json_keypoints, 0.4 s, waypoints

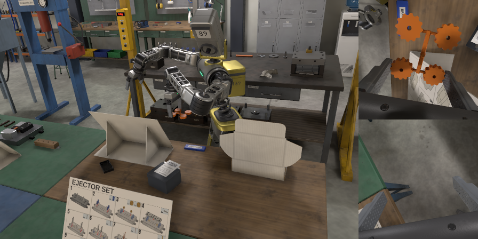R 509 -246 270, 31 -36 -88, -75 -66 0, 110. L 301 200 261, 0 0 -100, 63 77 0, 85. Base. Camera 438 1602 939, -10 -88 -46, -99 15 -8
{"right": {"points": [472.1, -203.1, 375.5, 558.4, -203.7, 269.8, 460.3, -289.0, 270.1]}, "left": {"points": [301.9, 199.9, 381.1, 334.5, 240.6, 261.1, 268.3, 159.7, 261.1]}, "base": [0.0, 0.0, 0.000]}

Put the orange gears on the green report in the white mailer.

{"right": {"points": [471.0, -200.9, 376.8, 557.6, -201.6, 271.3, 459.5, -286.9, 271.4]}, "left": {"points": [299.1, 201.0, 381.1, 328.8, 237.6, 261.2, 269.2, 164.9, 261.1]}, "base": [-54.4, -4.4, 0.166]}
